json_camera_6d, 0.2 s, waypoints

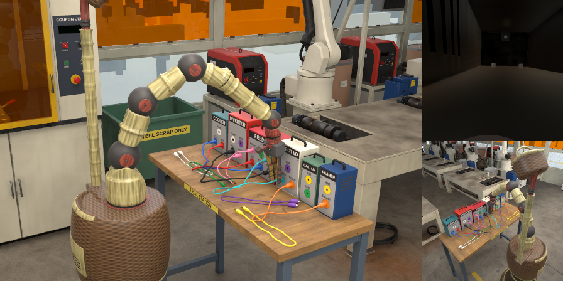R 286 163 2213, 13 90 42, 57 28 -77, 23. Base. Camera 958, 1 -94 -34
{"arm": {"position": [0.286, 0.163, 2.213], "rotation": [0.811, -0.336, 0.479, 0.571, 0.277, -0.772], "gripper": 0.023}, "base": [0.000, 0.000, 0.000]}

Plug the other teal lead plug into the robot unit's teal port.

{"arm": {"position": [0.284, 0.162, 2.211], "rotation": [0.808, -0.341, 0.480, 0.574, 0.276, -0.771], "gripper": 0.029}, "base": [0.000, 0.000, 0.000]}
